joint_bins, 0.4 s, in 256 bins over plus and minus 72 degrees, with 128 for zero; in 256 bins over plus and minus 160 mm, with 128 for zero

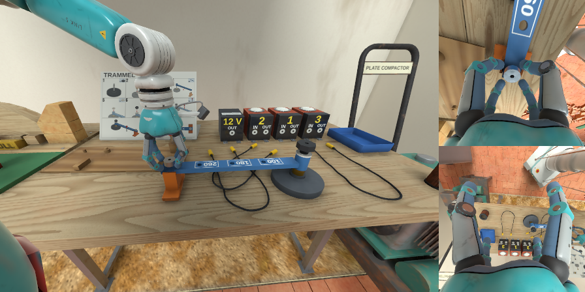R joints 96 66 -53 96 111 -116 -31, 421 -268 416, 0 0 -100, 0 100 0, 126, tips 0 -73 123, 72 0 123, 0 72 123, -72 0 123. L joints 76 82 -96 134 -102 65 -14, 314 319 87, 0 0 -100, 12 -99 0, 39, tips 0 26 123, 26 0 123, 0 -26 123, -26 0 123. Torso joints 506. Base. Head 36 28. Camera 150 54 278, 71 52 -47, 59 -81 0

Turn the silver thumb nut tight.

128 128 128 128 128 128 128 255 128 128 128 128 128 128 128 128 128 128 128 128 122 128 136 128 129 131 207 80 128 128 128 128 128 128 128 128 128 128 128 128 127 128 128 128 128 128
